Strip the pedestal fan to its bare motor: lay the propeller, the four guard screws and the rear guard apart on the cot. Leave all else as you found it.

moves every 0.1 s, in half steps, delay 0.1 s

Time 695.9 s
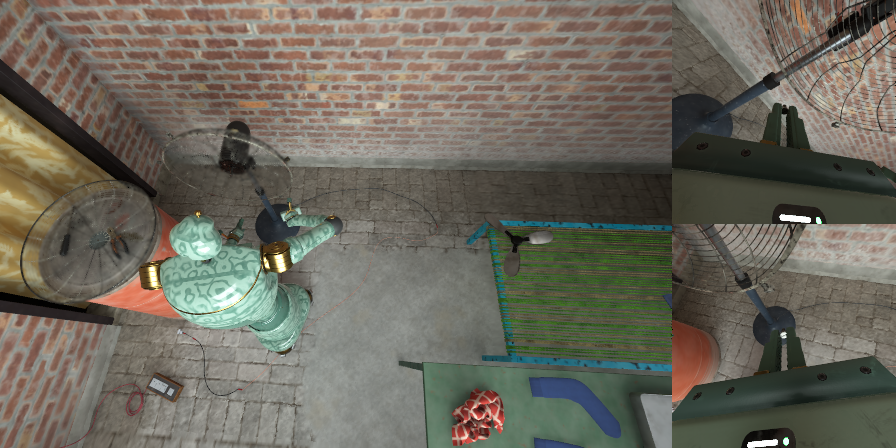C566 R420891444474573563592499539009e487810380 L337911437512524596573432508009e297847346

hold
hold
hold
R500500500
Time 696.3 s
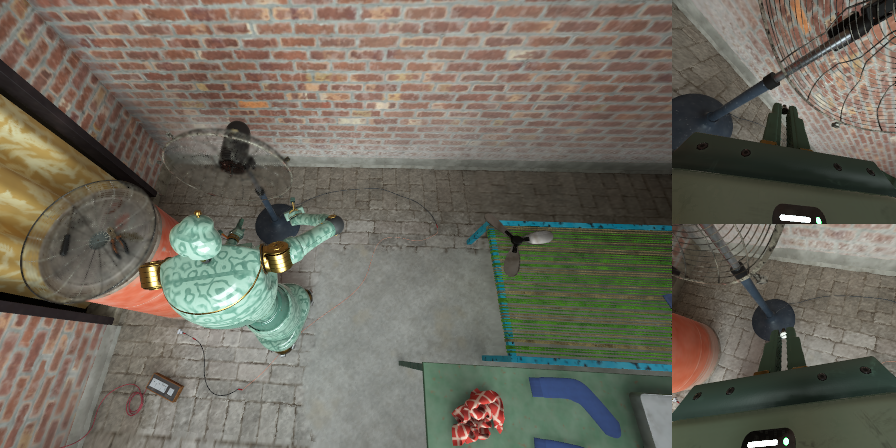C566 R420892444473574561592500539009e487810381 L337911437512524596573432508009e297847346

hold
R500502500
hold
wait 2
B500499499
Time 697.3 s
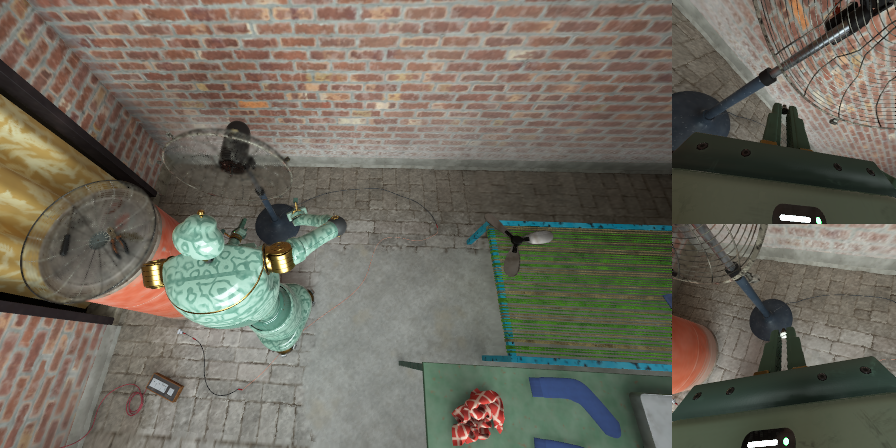C566 R427892443475574562593500537009e491810379 L343911439514524596573432506009e301847347

B498469472
B497463467
B497458463
B496454459
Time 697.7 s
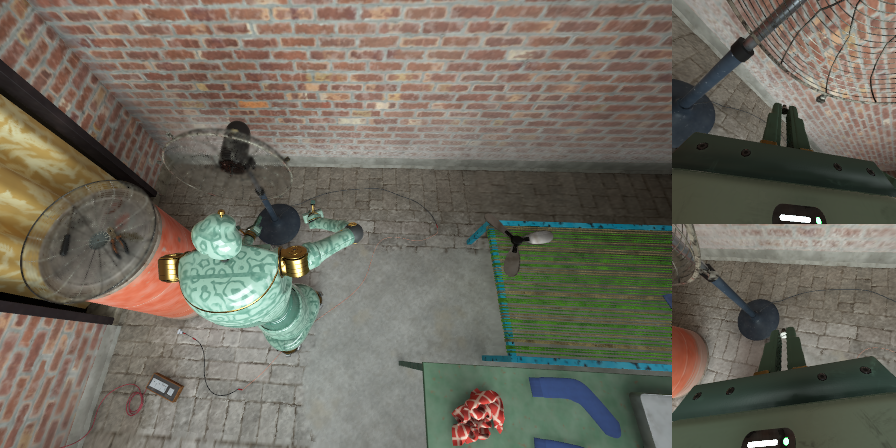C566 R457892438481574564596500527009e516810367 L374911442524524594574432499009e323847356

B496451456
B495448454
B495447453
B495446451
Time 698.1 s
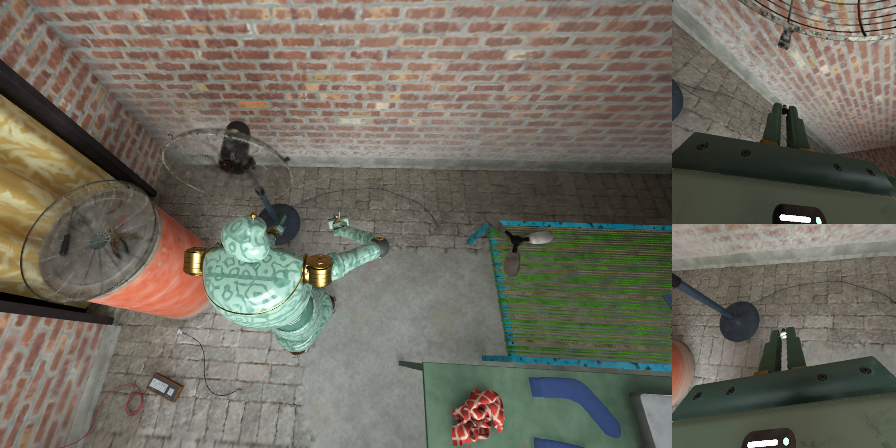C566 R496892427490574566599500514009e544810348 L414911442537524590573432489009e352847364

B495446451
B495447452
B495448454
B496450456
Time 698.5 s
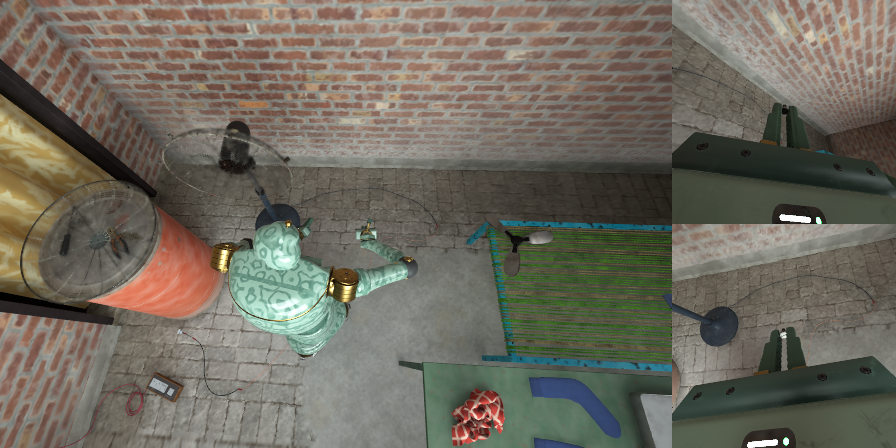C566 R535892409500574567600500499009e571810324 L457911436549524584570432478009e383847368

B496453459
B497457462
B497462466
B498468471
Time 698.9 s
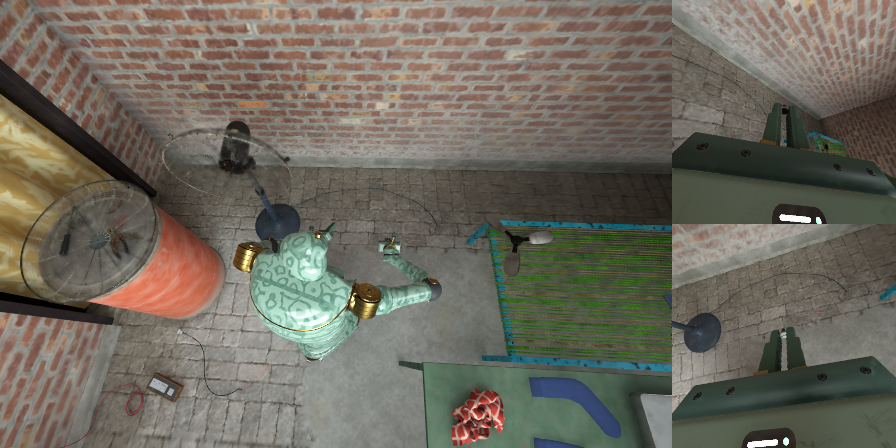C566 R565892390508574567599501488009e590810302 L489911427559524577567433470009e409847368

B498473476
B499479481
B499486487
B499493493
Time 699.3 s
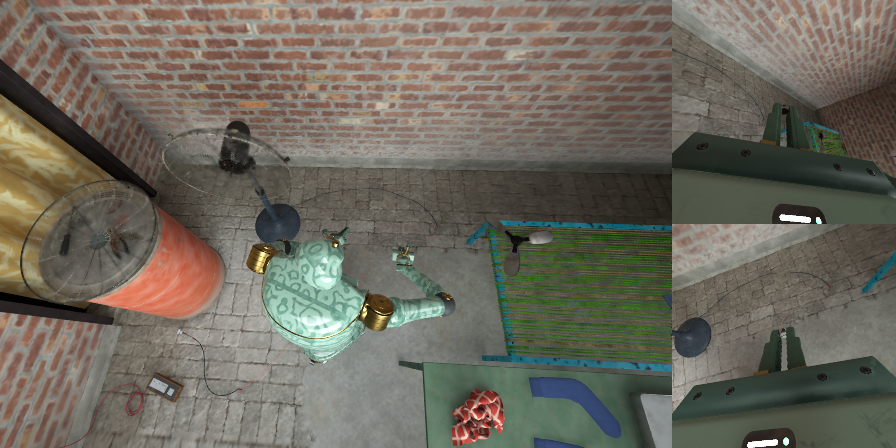C566 R578892380512574566598501482009e599810290 L506911420563524574566433466009e422847366

hold
B501500499
B503500498
B504499497
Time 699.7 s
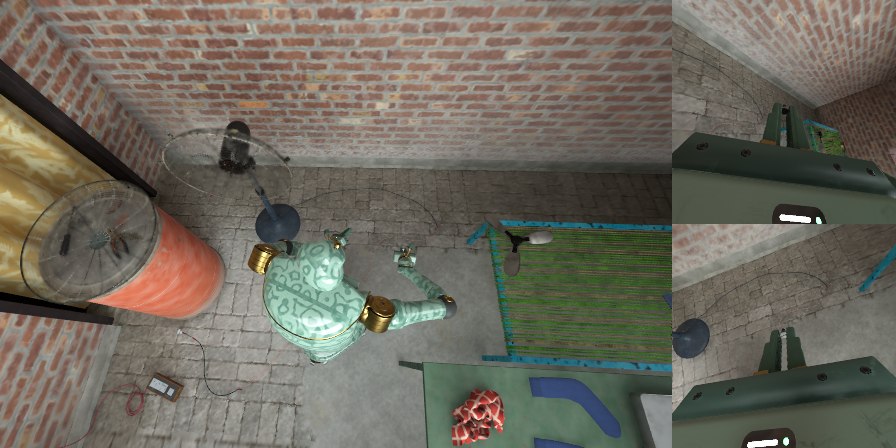C566 R579892379512574566598500481009e599810290 L507911420564524573565432466009e423847367

B505499496
B506500495
B507500494
B509500493
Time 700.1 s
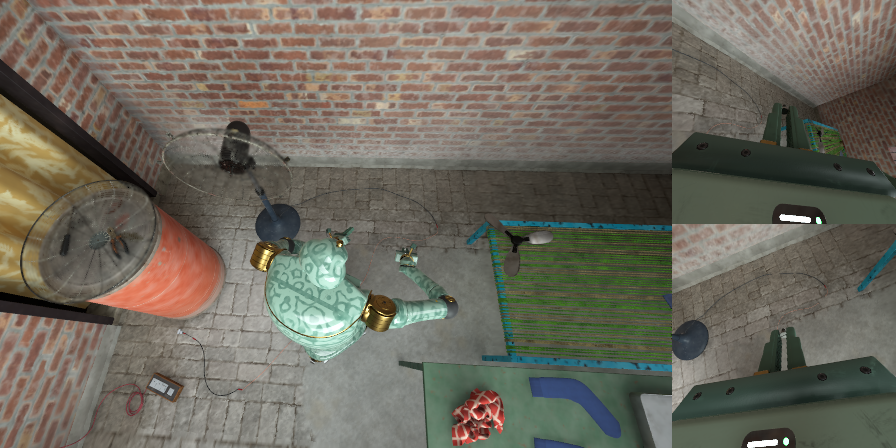C566 R582892380513574566598500480009e601810290 L510911422565524572565432465009e425847370

B510500492
B511500491
B512499490
B513499489
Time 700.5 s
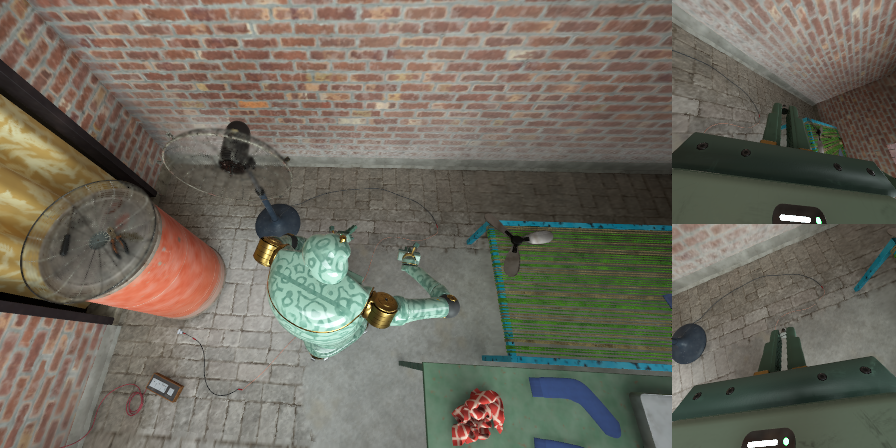C566 R586892381515574565597500477009e603810290 L516911425567524570564432463009e429847375

B514499488
B515499487
B516499486
B517499485
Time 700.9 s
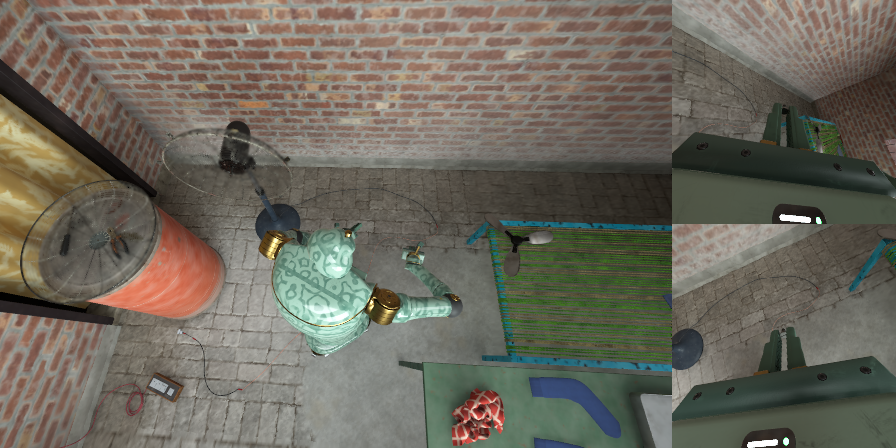C566 R593892382518574565596500473009e606810291 L524911429569524568562432460009e436847382

B519499484
B520499483
B521499482
B521499481
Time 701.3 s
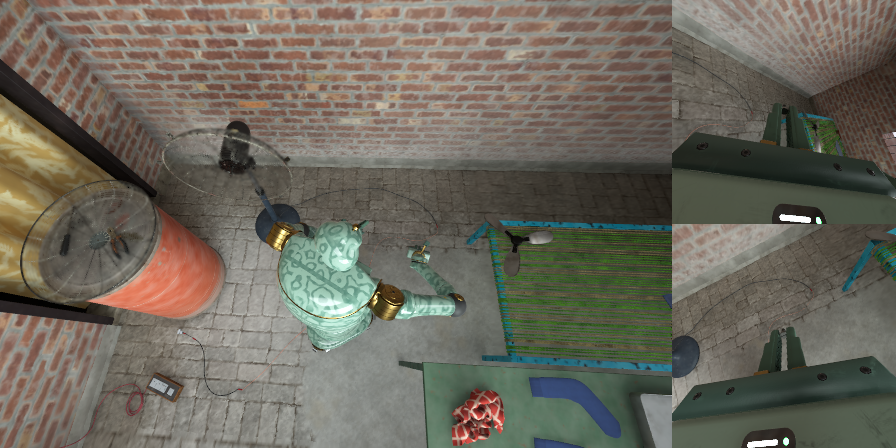C566 R600892383520574564595500469009e609810291 L533911433572524565560432458009e442847389

B522499481
B523499480
B524498479
B525498479
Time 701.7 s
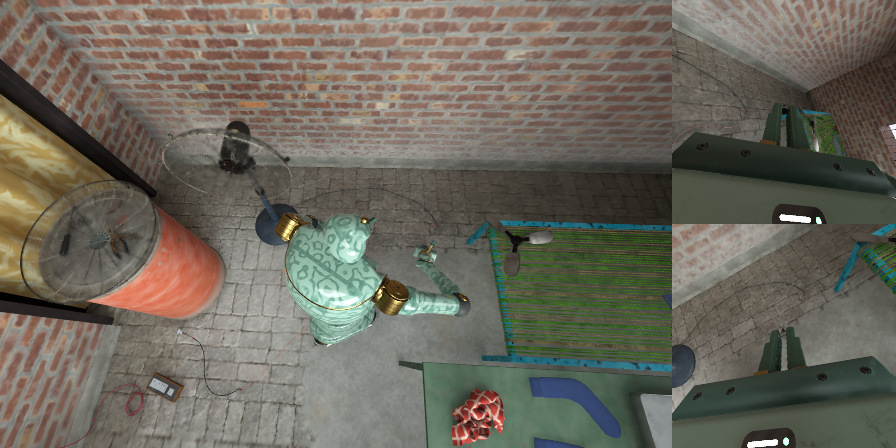C566 R610892383524574562593500463009e613810292 L546911437576524560558432454009e452847399

B526499478
B527499477
B528498477
B528498476
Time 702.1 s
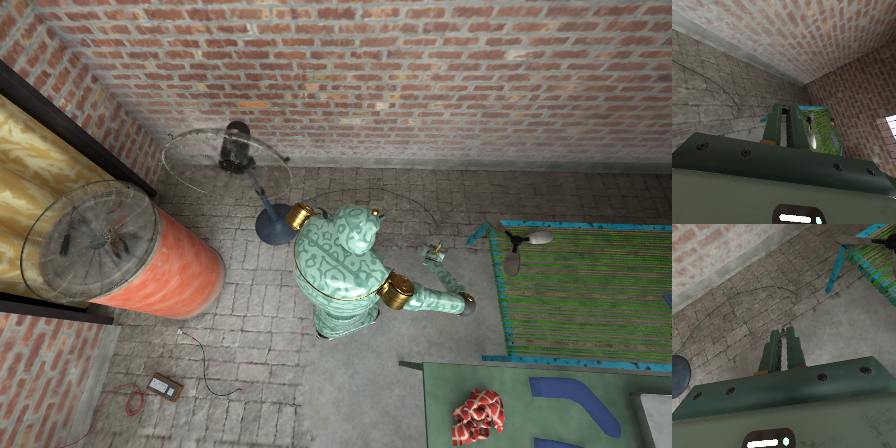C566 R623892384529574560590500457009e620810292 L564911442580524554554432450009e469847412

B528498475
B529498475
B530498475
B531498474
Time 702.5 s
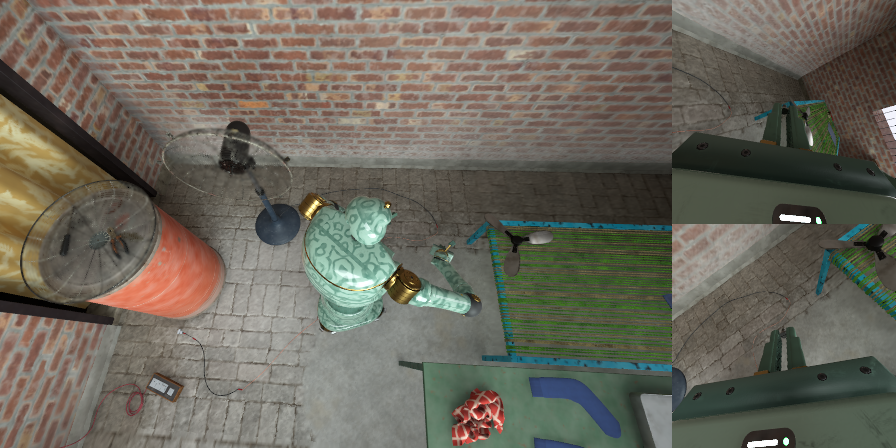C566 R634892383533574558587500451009e624810291 L579911445584524549551432447009e480847420

B531498473
B531498473
B532498473
B532498473
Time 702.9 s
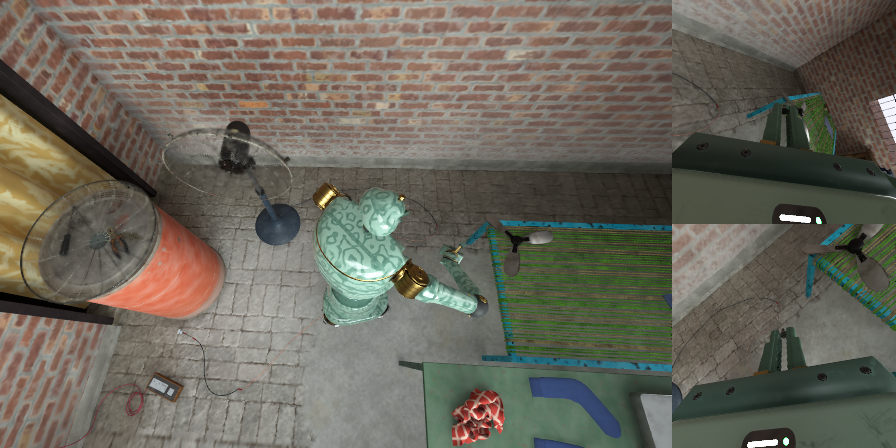C566 R648892381537574556583500444009e630810291 L598911447588524542546432443009e497847430

B533498472
B533498472
B533498472
B533498471
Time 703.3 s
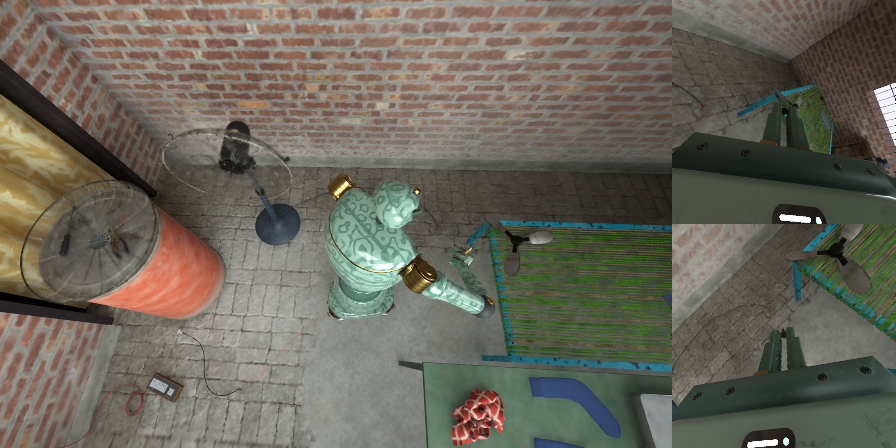C566 R663892377543574552577500436009e638810289 L620911449591524533540432438009e520847442

B533498471
B534498471
B534498471
B534498471
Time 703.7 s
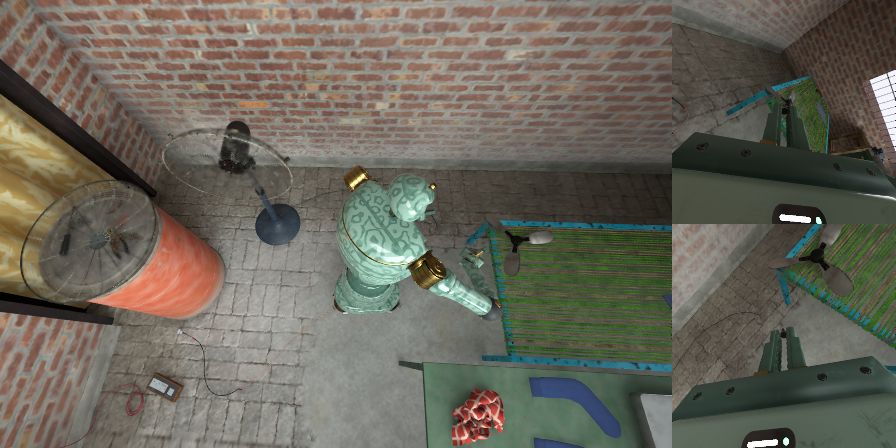C566 R678892373547574548571500430009e644810287 L641911447594524525535432435009e541847450

B534498471
B534498471
B533497472
B533497472
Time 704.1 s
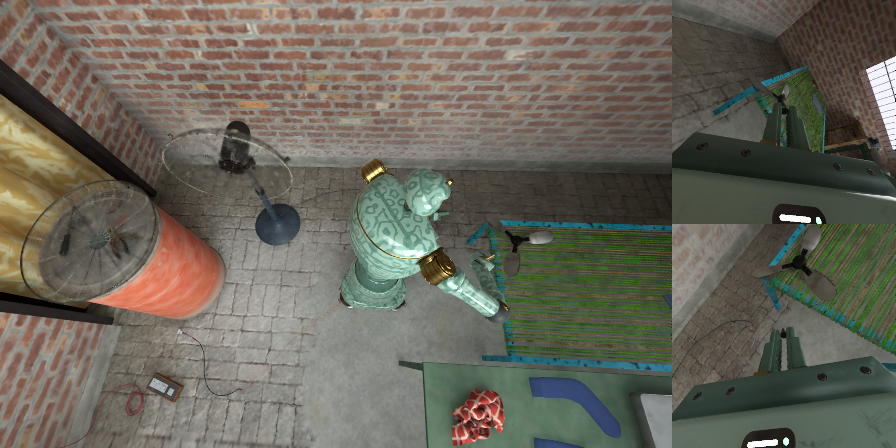C566 R690892368551574544565500424009e649810285 L658911445595524518530432433009e556847454

B533498472
B533498472
B533498472
B532498472
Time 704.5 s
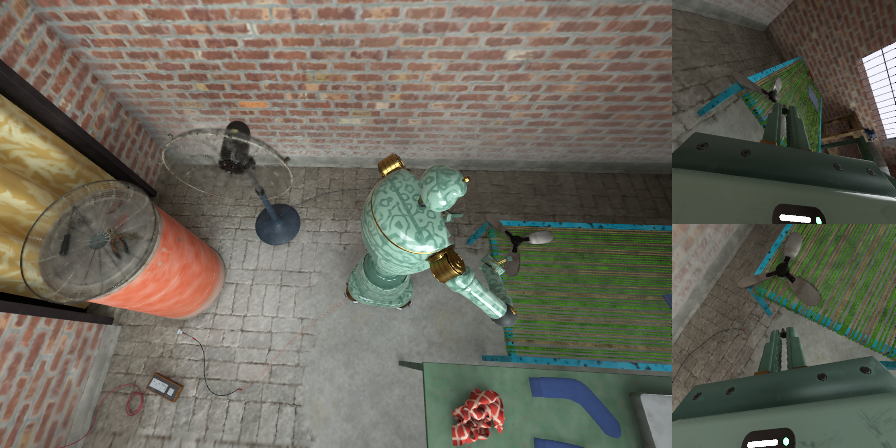C566 R704892360554574539558500418009e656810281 L680911440597524509523432430009e582847460

B532498472
B532498473
B531498473
B530498474
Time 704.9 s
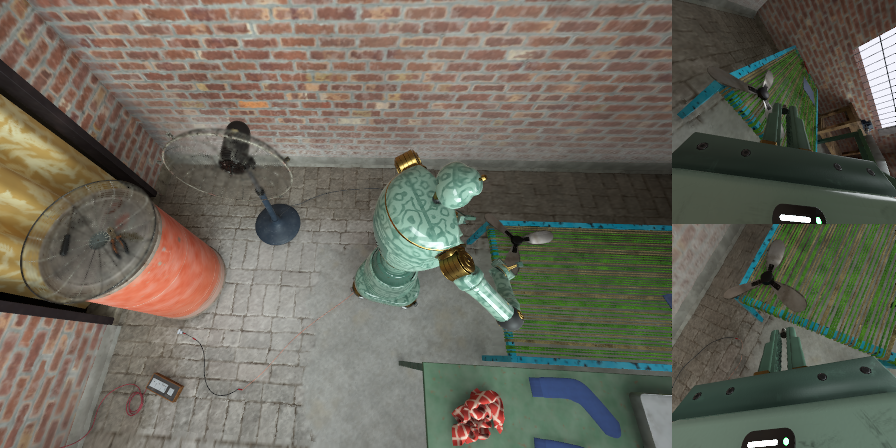C566 R716892352558574534551500414009e662810278 L699911434597524501517432428009e603847462

B530498474
B530498475
B529498475
B528499476
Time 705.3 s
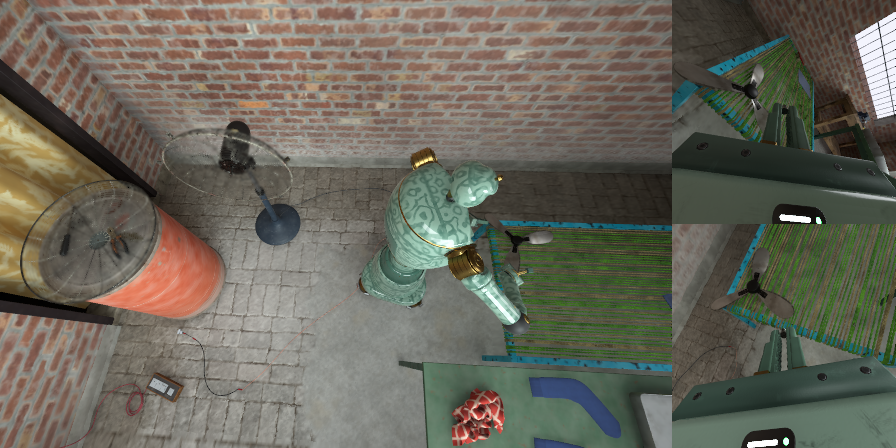C566 R726892344560574530544500410009e666810274 L715911427597524493512432427009e622847462

B528499476
B527498477
B526498478
B525499479
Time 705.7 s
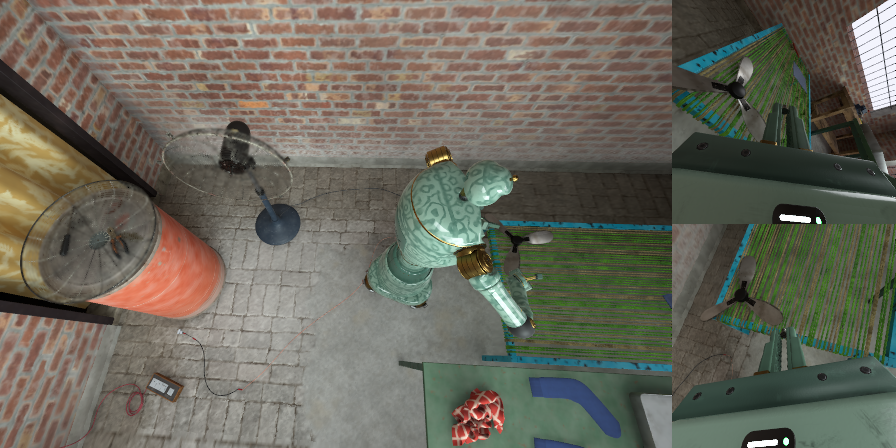C566 R735892336562574525538500407009e670810271 L730911420596524486507432427009e639847461

B524499479
B524498480
B523498481
B522499481
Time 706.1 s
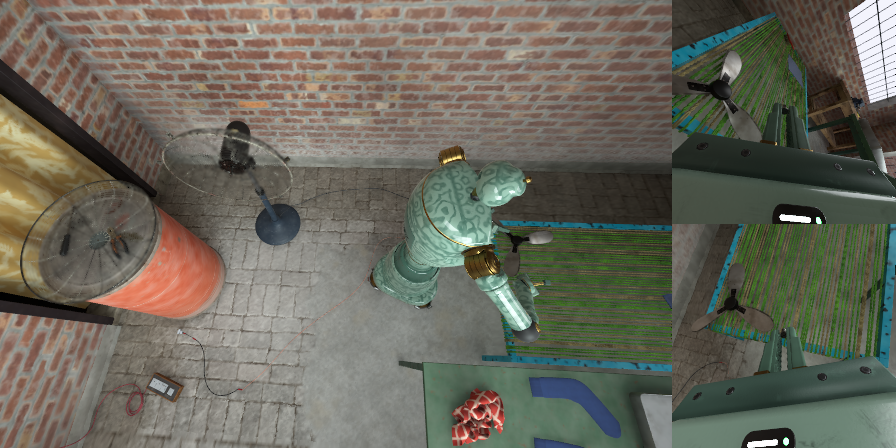C566 R742892329563574522532500405009e674810267 L742911412595524480502432426009e654847459

B521499482
B520499483
B518499484
B517499485
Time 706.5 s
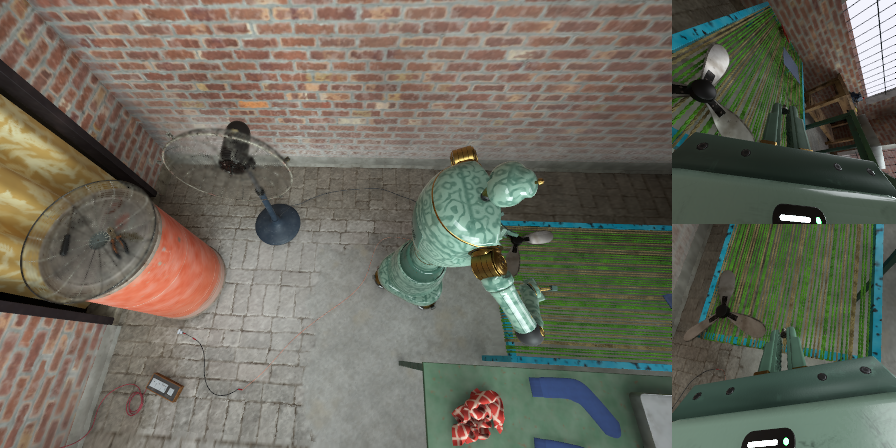C566 R748892322564574518527500404009e676810264 L753911406594524475498432426009e667847457

B517499486
B516499486
B515499487
B513500489
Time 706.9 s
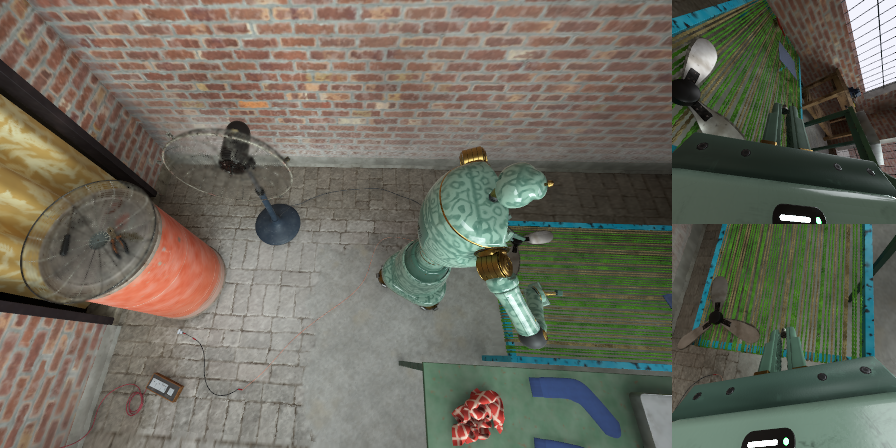C566 R752892317565574516523500403009e678810262 L760911400593524472495432426009e677847455

B512500490
B511499490
B510499491
B509500493
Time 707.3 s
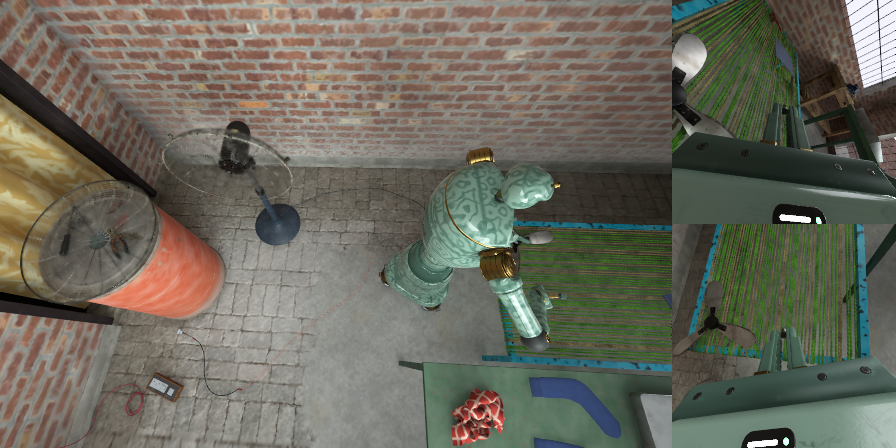C566 R755892313566574514520500402009e680810260 L766911395592524469493432427009e684847453

B508500494
B506500494
B505500495
B504500497
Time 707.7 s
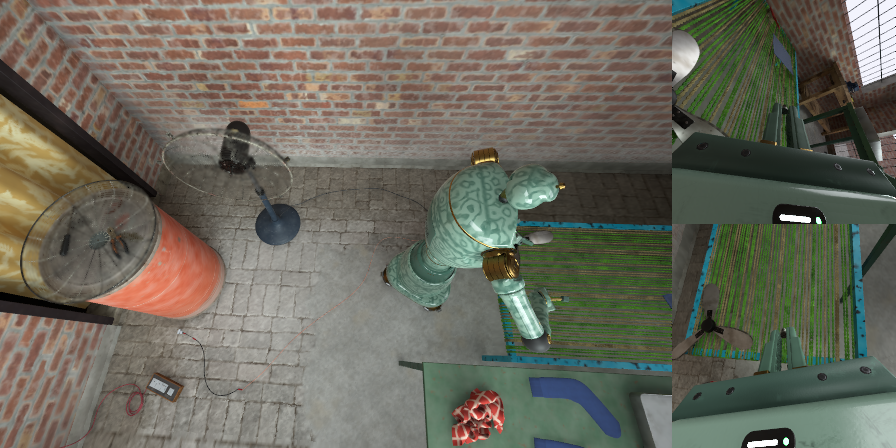C566 R757892310566574512518500402009e680810259 L769911393591524467492432427009e688847452

B503499498
hold
hold
hold
